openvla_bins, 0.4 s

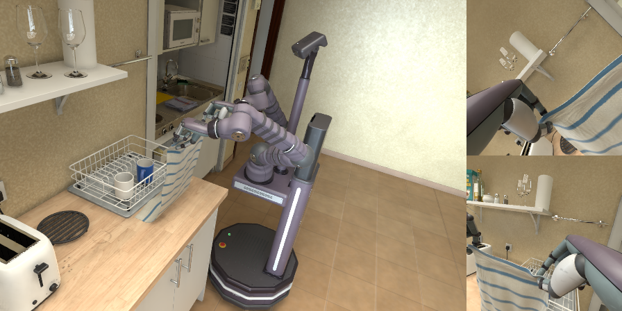R -116 -125 1311, -63 77 -3, -77 -63 -2, 0, tips 10 35 139, 15 46 142, 7 37 66, -9 36 58, -23 35 52. L -202 -40 1127, -69 61 39, 67 74 4, 0, tips 12 -34 140, 15 -45 142, 7 -37 66, -10 -37 57, -23 -35 52. Camera 933, 15 -86 -48

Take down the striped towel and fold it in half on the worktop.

165 175 133 126 142 102 0 128 128 128 128 128 128 128 128 128 128 128 128 128 128 128 165 175 132 118 134 113 0 128 128 128 128 128 128 128 128 128 128 128 128 128 128 128
